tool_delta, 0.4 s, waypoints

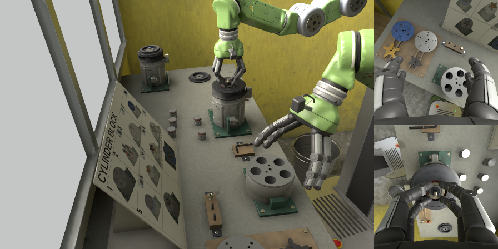R 108 460 915, 0 100 0, -100 0 -9, 12, tips 19 -14 146, 18 14 147, -18 15 147, -18 -17 147. L 180 438 472, -49 84 -24, -48 -3 87, 126, tips 18 74 147, 18 -74 147, -18 -74 147, -18 74 147. Base. Camera 637, -4 57 82, 100 8 0

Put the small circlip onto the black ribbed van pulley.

R500500498499500500512t499493501i500507500m500505500r500496500 L500501500501500501500 B500500500
